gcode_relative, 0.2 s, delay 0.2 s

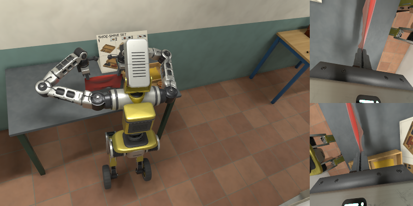R 343 50 204, -1 15 -99, 100 7 0, 2. L 324 262 204, 0 -13 -99, -100 -9 1, 2. Base. Camera -783 280 1337, 57 -29 -77, -25 -95 17

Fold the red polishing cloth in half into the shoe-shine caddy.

T1 G91 G1 X10.8 Y-41.7 Z-0.4 A0.2 B-0.2 C0.4 S1.1
T2 G91 G1 X9.0 Y-42.0 Z-0.6 A-0.2 B0.2 C0.5 S0.0
